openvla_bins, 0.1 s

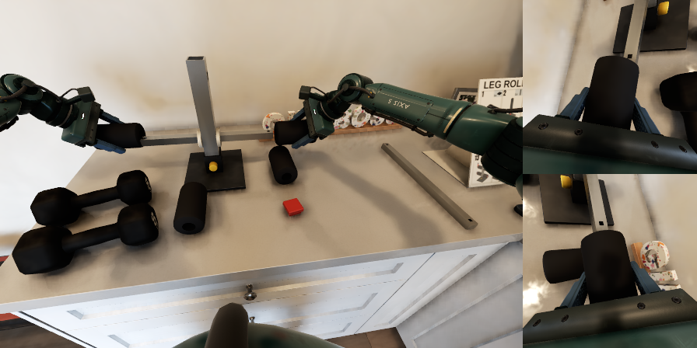R 100 -122 644, -55 34 77, -11 -94 34, 69. L -398 -103 606, 43 26 87, 10 94 -33, 69. Base. Head -7 40. Camera 440, 0 -77 -64

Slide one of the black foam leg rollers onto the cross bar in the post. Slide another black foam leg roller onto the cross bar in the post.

126 128 127 128 129 129 137 128 128 129 128 128 128 137 128 128 128 128 128
